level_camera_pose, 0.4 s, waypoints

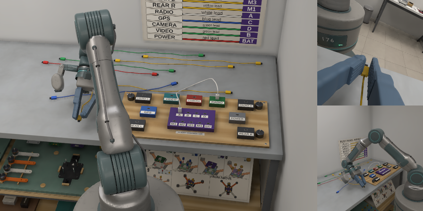R -313 1122 1263, -16 52 -84, -99 -10 13, 10. Base. Camera 1964, -2 65 76, 100 3 0
R422780566484552416401490513010 B500500500

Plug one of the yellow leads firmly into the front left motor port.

R436770574488583445401492510000
